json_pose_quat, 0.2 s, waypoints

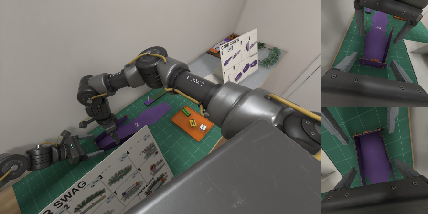R 532 -12 924, 1 1 -100, 99 13 1, 110. L 522 74 913, 11 -81 -58, -99 -14 0, 97. Base. Head -31 51. Camera 115 -39 1549, 54 -33 -78, -52 -85 0
{"right": {"position": [0.532, -0.012, 0.924], "rotation": [0.002, -0.660, -0.751, -0.006], "gripper": 0.110}, "left": {"position": [0.522, 0.074, 0.913], "rotation": [0.301, 0.671, -0.583, 0.345], "gripper": 0.097}, "base": [0.000, 0.000, 0.000], "head": [-0.550, 0.891]}

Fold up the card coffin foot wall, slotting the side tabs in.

{"right": {"position": [0.531, -0.027, 0.937], "rotation": [0.056, -0.658, -0.749, -0.063]}, "left": {"position": [0.523, 0.073, 0.921], "rotation": [0.295, 0.671, -0.590, 0.338], "gripper": 0.100}}
